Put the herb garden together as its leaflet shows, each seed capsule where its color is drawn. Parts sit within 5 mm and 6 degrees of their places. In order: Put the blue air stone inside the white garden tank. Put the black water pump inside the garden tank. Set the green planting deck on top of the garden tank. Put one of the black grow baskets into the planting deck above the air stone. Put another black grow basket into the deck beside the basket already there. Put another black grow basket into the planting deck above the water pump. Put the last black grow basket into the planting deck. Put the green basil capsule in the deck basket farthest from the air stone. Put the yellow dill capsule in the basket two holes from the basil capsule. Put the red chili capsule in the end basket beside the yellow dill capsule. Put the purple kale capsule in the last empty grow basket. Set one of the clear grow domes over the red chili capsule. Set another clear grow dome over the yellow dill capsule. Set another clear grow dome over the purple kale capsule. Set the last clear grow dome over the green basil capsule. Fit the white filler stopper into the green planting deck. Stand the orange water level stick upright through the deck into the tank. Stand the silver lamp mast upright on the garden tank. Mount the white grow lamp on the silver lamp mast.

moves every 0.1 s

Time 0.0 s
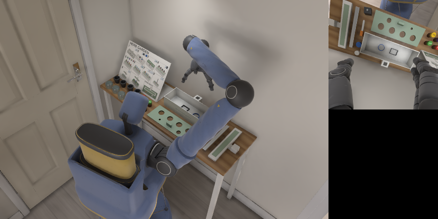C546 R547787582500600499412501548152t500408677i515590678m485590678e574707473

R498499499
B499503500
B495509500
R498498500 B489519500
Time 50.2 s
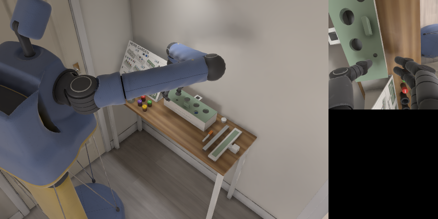C546 R507826597501600501414502449057t500459677i515539678m485539678e546695506

R450504527500512501500e485507543
R451505527500512500500e482509545
R450506527500512500500e481510544
R450506528500512501500
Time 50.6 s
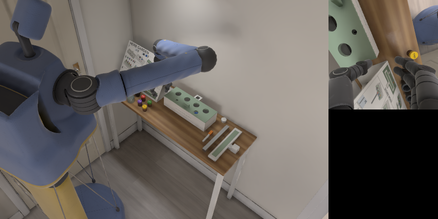C546 R487829609501600500406501465058t500459677i515539678m485539678e538698526

R450506528500512501500
R451508527500513501500
R451508527501513500500e474514541
R452510526501513500500e472514540
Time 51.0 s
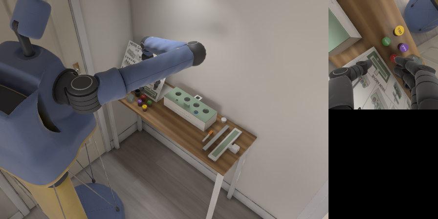C546 R466833621500600500401500484058t500459677i515539678m485539678e528703544

R454510525500512500500e471516538
R459511522500512500500e474517531
R469513516500510500500e481517521
R482509510501507500500e488511513
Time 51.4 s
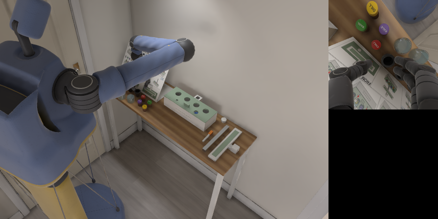C546 R450838631501600500400501501058t500459677i515539678m485539678e517709558

R491506503501504501500
R497501501
hold
hold
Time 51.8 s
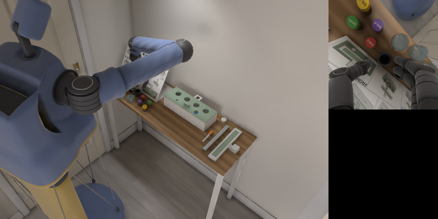C546 R448840632500600501400500504058t500459677i515539678m485539678e516711559

hold
hold
R498506498499500499500
R497513496t500504500i500496500m500496500
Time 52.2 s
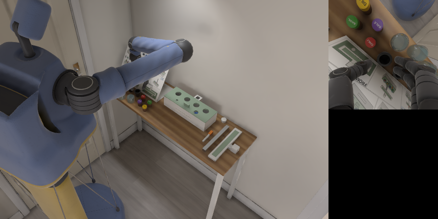C546 R448841632500600500400500504058t500459677i515539678m485539678e516712560

R497517497t500505500i500495500
R498515499t500505500i500495500m500495500
R498509499t500505500i500495500m500495500
Rt500505500i500495500m500496500
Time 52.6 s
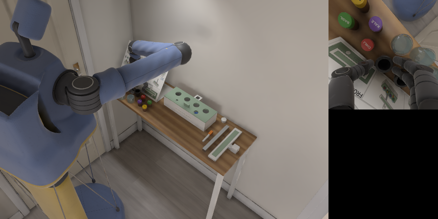C546 R448847631501600499400501504048t500464677i515534678m485535678e515716560

R499499500t500506500i500495500m500496500
Rt500501500i500495500m500496500
Rt500502499i500498500m500499500
Rt500505498i500497499m500497499
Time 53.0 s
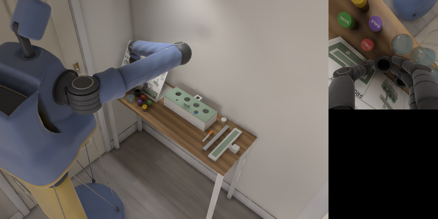C546 R448847632501600500400501504043t500466677i515531678m485532678e515716560

Rt500510497i500495498m500495498
Rm500495499
R499494500i500494498m500494499
R499485499500501500500i500494499
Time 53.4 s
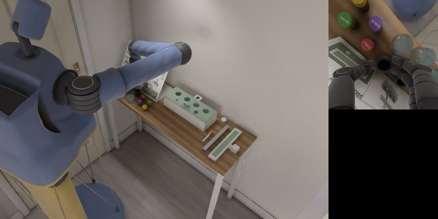C546 R448847632501600500400501504041t500468676i515532678m485533678e515716560

R504473496500503500500
R514462491500506500500e516478484
R526459486500508500500e522476476
R536461481500508500500e527477469
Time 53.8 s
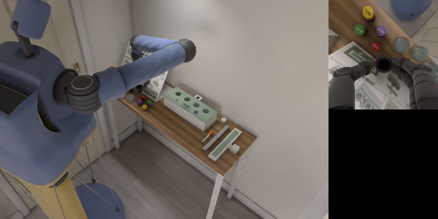C546 R454833629501600500401500512041t500468676i515531678m485533678e521707554

R542469477499508500500
R544473477499508500500e525466465
R546475476499508500500e523465464
R546478476500508500500e523479460
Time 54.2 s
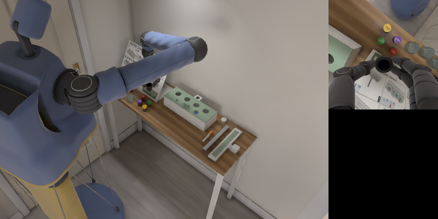C546 R472821619500600500403500523041t500468676i515531678m485532678e532694538

R547482474500508500500e524492455
R549482474500508500500e521493456
R550483474499508500500e521494454
R548485474499507500500e518495456
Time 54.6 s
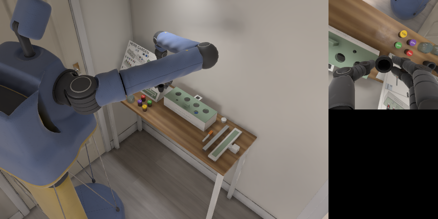C546 R493814608500600500406500534041t500468676i515531678m485532678e541691518

R548487474500507499500e516496456
R549488475500508499500e514496457
R549488474499508499500
R550490473499508499500
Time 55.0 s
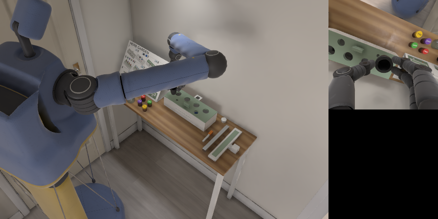C546 R514810596500600500411500545041t500468676i515531678m485532678e547689499

R549492474500507499500
R549494474500507500500e507500463
R550495473500508500500
R550497473500509499500
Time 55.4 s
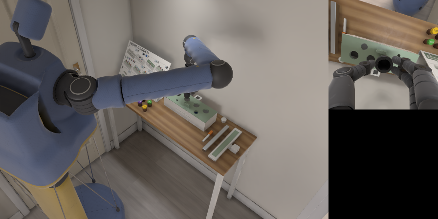C546 R535808585500600500416500554041t500468676i515531678m485532678e550689482

R549501474500508499500
R549506474499508499500e503506475
R545513476499508499500e502507481
R537521480500509499500e502512485
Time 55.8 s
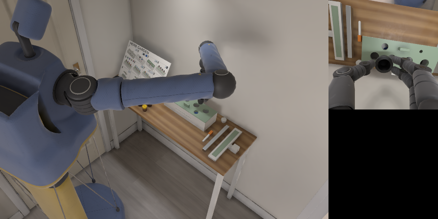C546 R556811574500600500423500564041t500468676i515531678m485532678e551691471

R524524487500507499500e501514494
R512519493500505499500e501508498
R503511498
R499502500
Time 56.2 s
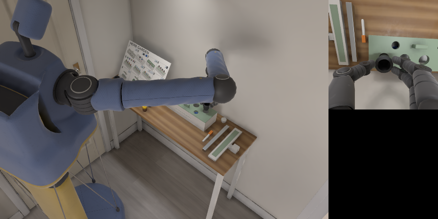C546 R563819570500600499428500570041t500468676i515531678m485532678e551695469

R498501499
R498499499
hold
hold
hold
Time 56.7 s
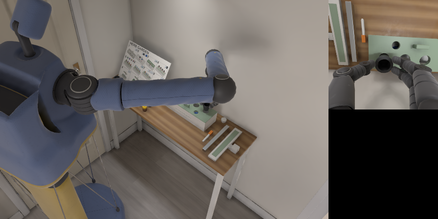C546 R563820570500600499428501570041t500468676i515531678m485532678e551695469

R499503501501501500500
R500508502
R500514502501500500500
R499517501
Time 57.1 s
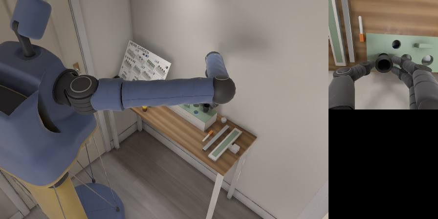C546 R563825571500600501428500570041t500468676i515531678m485532678e551697470

R499518500t500507499
R499517499
R498514500
R498510499
